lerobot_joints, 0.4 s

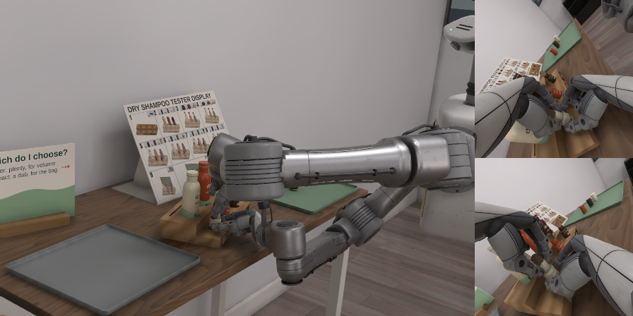R joints 39 -8 -69 74 -44 -108 172, 611 117 881, 95 16 -28, 17 -99 0, 11, tips 16 33 134, 17 70 135, 7 49 68, -11 46 60. L joints 71 64 -82 122 64 -34 1, 614 118 915, 29 -1 -96, -21 98 -8, 12, tips 16 -36 134, 26 -64 135, 7 -64 135, -11 -45 61. Torso joints 680. Base. Camera -23 1462 1497, 39 -88 -28, -90 -42 7
{"right_j1.pos": 39.0, "right_j2.pos": -8.3, "right_j3.pos": -69.1, "right_j4.pos": 74.0, "right_j5.pos": -44.4, "right_j6.pos": -108.2, "right_j7.pos": 172.5, "right_grip.pos": 10, "right_thumb_x.pos": 15.6, "right_thumb_y.pos": 32.6, "right_thumb_z.pos": 133.8, "right_index_x.pos": 16.7, "right_index_y.pos": 69.9, "right_index_z.pos": 135.0, "right_middle_x.pos": 7.3, "right_middle_y.pos": 48.8, "right_middle_z.pos": 67.5, "right_ring_x.pos": -10.8, "right_ring_y.pos": 46.2, "right_ring_z.pos": 59.9, "left_j1.pos": 71.3, "left_j2.pos": 64.4, "left_j3.pos": -81.5, "left_j4.pos": 121.9, "left_j5.pos": 63.6, "left_j6.pos": -33.7, "left_j7.pos": 1.1, "left_grip.pos": 12, "left_thumb_x.pos": 16.2, "left_thumb_y.pos": -35.9, "left_thumb_z.pos": 133.6, "left_index_x.pos": 25.7, "left_index_y.pos": -63.9, "left_index_z.pos": 135.2, "left_middle_x.pos": 7.0, "left_middle_y.pos": -64.2, "left_middle_z.pos": 135.3, "left_ring_x.pos": -10.7, "left_ring_y.pos": -45.3, "left_ring_z.pos": 61.0, "t1.pos": 679.9, "forward.pos": 0.0, "left.pos": 0.0, "turn_left.pos": 0.0}

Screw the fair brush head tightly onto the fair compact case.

{"right_j1.pos": 39.2, "right_j2.pos": -8.4, "right_j3.pos": -68.6, "right_j4.pos": 74.5, "right_j5.pos": -44.6, "right_j6.pos": -108.3, "right_j7.pos": 171.7, "right_grip.pos": 0, "right_thumb_x.pos": 17.6, "right_thumb_y.pos": 48.1, "right_thumb_z.pos": 128.8, "right_index_x.pos": 19.0, "right_index_y.pos": 54.8, "right_index_z.pos": 130.5, "right_middle_x.pos": 7.3, "right_middle_y.pos": 48.5, "right_middle_z.pos": 67.9, "right_ring_x.pos": -10.8, "right_ring_y.pos": 45.9, "right_ring_z.pos": 60.3, "left_j1.pos": 72.1, "left_j2.pos": 60.2, "left_j3.pos": -70.9, "left_j4.pos": 105.7, "left_j5.pos": 117.3, "left_j6.pos": -49.1, "left_j7.pos": -67.8, "left_grip.pos": 0, "left_thumb_x.pos": 16.2, "left_thumb_y.pos": -54.1, "left_thumb_z.pos": 126.6, "left_index_x.pos": 24.2, "left_index_y.pos": -55.4, "left_index_z.pos": 132.4, "left_middle_x.pos": 6.5, "left_middle_y.pos": -54.1, "left_middle_z.pos": 131.2, "left_ring_x.pos": -10.6, "left_ring_y.pos": -45.6, "left_ring_z.pos": 60.2, "t1.pos": 674.6, "forward.pos": -0.1, "left.pos": 0.0, "turn_left.pos": 0.0}
